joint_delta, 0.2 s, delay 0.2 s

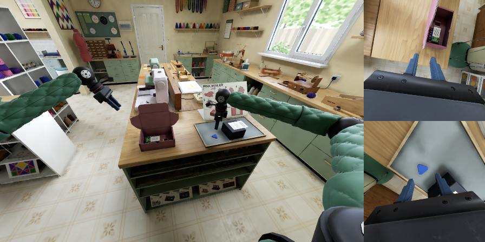R joints 70 66 -73 110 81 -91 -12, 714 -409 110, 0 0 -100, 82 -57 0, 54. L joints 78 45 -67 92 105 -86 -47, 843 191 261, -6 -50 -87, -100 5 4, 30. Torso joints 685. Base. Head -14 36. Camera 149 -22 619, 78 -20 -60, -24 -97 0

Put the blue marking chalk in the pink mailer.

R447492485485459550551500 L500500500501500500501500 B500500500 E500499
